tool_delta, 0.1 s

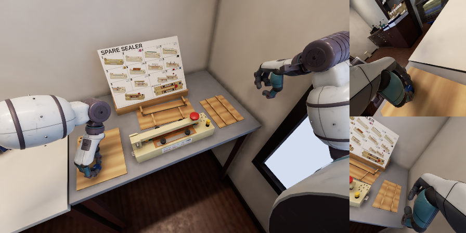R 351 419 505, 1 100 1, -17 -1 99, 10, tips 24 37 133, 26 80 136, 9 55 92. L -331 643 296, 0 100 0, 20 0 98, 17, tips 22 -40 152, 34 -77 154, 9 -78 154. Base. Head -24 48. Camera 1498, 0 75 66, 100 0 0

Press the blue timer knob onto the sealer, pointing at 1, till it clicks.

R500500500t500500500i500500500m500500500 L500500495500500500485t503469488i497516494m499516493 B500500500
